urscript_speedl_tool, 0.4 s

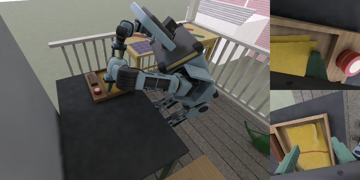R -139 567 1005, -23 97 -12, 86 26 43, 70. L -182 680 739, -31 94 -15, -84 -34 -41, 0. Base. Camera 706, 1 68 73, 100 -1 0

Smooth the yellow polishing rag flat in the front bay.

speedl(in_tool([0.000, 0.000, 0.000, 0.00, 0.00, 0.00]), a=5) # right
rq_move(92) # right
speedl(in_tool([0.000, 0.009, -0.027, 0.00, 0.00, 0.00]), a=5) # left
rq_move(255) # left
set_base([0.000, 0.000, 0.000])
